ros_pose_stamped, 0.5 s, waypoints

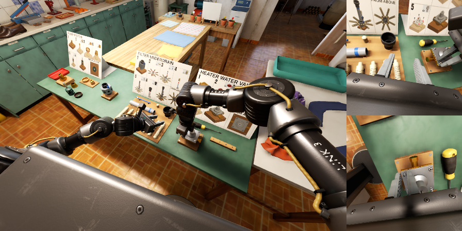R 477 82 86, 0 0 -100, 99 -17 0, 14. L 493 234 132, 73 -38 -57, -46 -89 1, 46. Base. Camera 122 25 705, 58 20 -79, 32 -95 0
right_pose: {position: {x: 0.4773, y: 0.0820, z: 0.0859}, orientation: {x: -0.764, y: -0.645, z: 0.002, w: 0.000}}
right_gripper: {position: 0.0137}
left_pose: {position: {x: 0.4930, y: 0.2337, z: 0.1323}, orientation: {x: 0.861, y: -0.208, z: 0.450, w: 0.112}}
left_gripper: {position: 0.0459}
base: {forward: 0.0000, left: 0.0000, turn_left: 0.000}

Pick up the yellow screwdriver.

right_pose: {position: {x: 0.5039, y: 0.0639, z: 0.1772}, orientation: {x: -0.755, y: -0.649, z: -0.071, w: 0.067}}
right_gripper: {position: 0.0337}
left_pose: {position: {x: 0.4633, y: 0.1575, z: 0.1957}, orientation: {x: 0.767, y: -0.399, z: 0.433, w: 0.254}}
left_gripper: {position: 0.0479}
